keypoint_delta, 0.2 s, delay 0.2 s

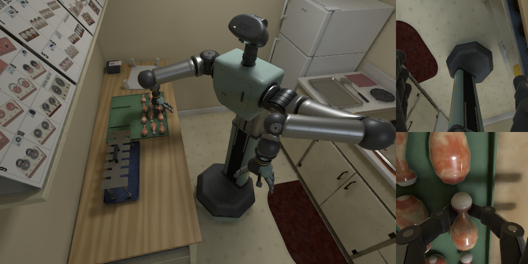R -276 1068 1185, 4 100 1, 98 -4 19, 8, tips 0 -13 145, 23 95 136, 0 13 146, -23 93 137. L 246 775 437, 1 100 0, -94 1 33, 126, tips 0 76 145, 23 -74 147, 0 -74 147, -23 -74 147. Base. Camera 1106, 1 74 68, 100 -1 0

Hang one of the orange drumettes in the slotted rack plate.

R498473505509499502493499499t500504498i500495503m500495498r500499500 L500500500500500500500500500 B500500500
